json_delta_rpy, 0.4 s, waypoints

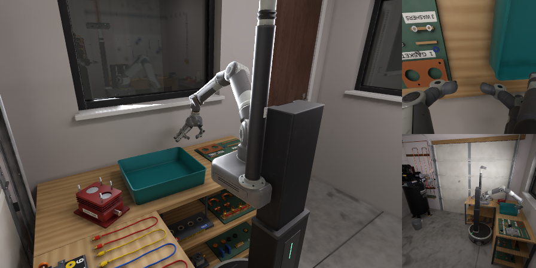R 721 -153 155, 12 5 -99, 20 98 7, 45, tips 0 -35 158, 30 125 157, 0 33 160, -30 115 165. Base. Camera -494 719 753, 74 -58 -35, -61 -79 0

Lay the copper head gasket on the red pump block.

{"arm": {"position": {"x": 14.7, "y": -136.5, "z": -18.6}, "rotation": {"roll": -2.4, "pitch": 4.9, "yaw": 5.2}, "thumb": {"thumb_x": 0.0, "thumb_y": -1.0, "thumb_z": 0.5}, "index": {"index_x": 0.0, "index_y": -0.6, "index_z": 0.4}, "middle": {"middle_x": 0.0, "middle_y": 0.1, "middle_z": 0.1}, "ring": {"ring_x": 0.0, "ring_y": 6.6, "ring_z": -5.2}}}
